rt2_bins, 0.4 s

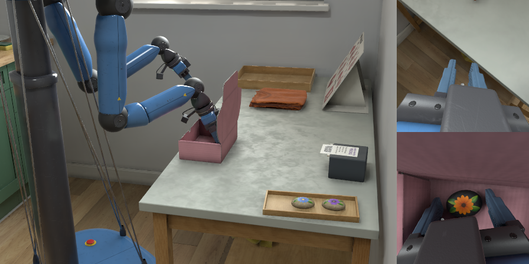R 431 -309 780, 33 -30 -90, -67 -74 0, 79. L 593 47 886, 54 -26 -80, -43 -90 0, 26. Base. Camera -790 -1663 1530, 59 72 -37, 77 -64 -3

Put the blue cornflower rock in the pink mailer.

0 128 128 171 112 111 129 42 128 128 128 128 128 128 185 128 128 128
